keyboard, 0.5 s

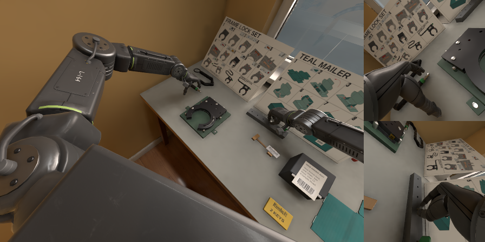R 434 547 347, 20 97 11, -22 -6 97, 2, tips 13 28 105, 13 48 105, 6 37 58, -9 34 51, -18 34 46. L 55 525 539, 0 100 0, -83 0 -56, 81, tips 13 11 103, 20 -89 104, 6 -90 105, -9 -33 55, -18 -33 50. Base. Camera 1367, 0 84 54, 100 0 0

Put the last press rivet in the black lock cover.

R> a3 r21 x2
